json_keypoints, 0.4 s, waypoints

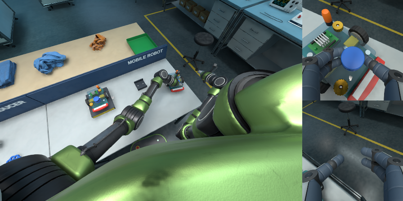R 443 -584 1033, 58 -58 -57, -71 -71 0, 32, tips 0 -25 146, 12 24 146, -12 24 147. L 502 -398 929, 35 -60 -72, -86 -50 1, 32, tips 0 24 144, 12 -23 145, -12 -26 145. Base. Camera 85 -19 1634, 41 -14 -90, -33 -94 0
{"right": {"points": [373.8, -514.1, 1102.2, 461.5, -565.5, 1033.4, 424.9, -602.1, 1033.5], "thumb": [0.0, -25.0, 145.6], "index": [11.5, 23.9, 146.4], "middle": [-11.5, 23.8, 146.6]}, "left": {"points": [460.7, -326.1, 1015.5, 479.8, -411.1, 929.1, 524.3, -385.1, 928.8], "thumb": [0.0, 24.1, 143.6], "index": [11.5, -23.0, 145.5], "middle": [-11.5, -26.1, 145.0]}, "base": [0.0, 0.0, 0.000]}

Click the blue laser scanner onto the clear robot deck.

{"right": {"points": [375.7, -515.8, 1101.1, 463.1, -567.1, 1031.9, 426.8, -603.4, 1032.1], "thumb": [0.0, -25.2, 145.6], "index": [11.5, 23.7, 146.6], "middle": [-11.5, 23.6, 146.8]}, "left": {"points": [462.5, -327.2, 1013.6, 488.4, -408.6, 927.4, 520.0, -390.2, 927.3], "thumb": [0.0, -9.8, 127.0], "index": [11.5, 4.1, 135.4], "middle": [-11.5, 3.1, 134.8]}, "base": [0.0, -0.2, 0.000]}
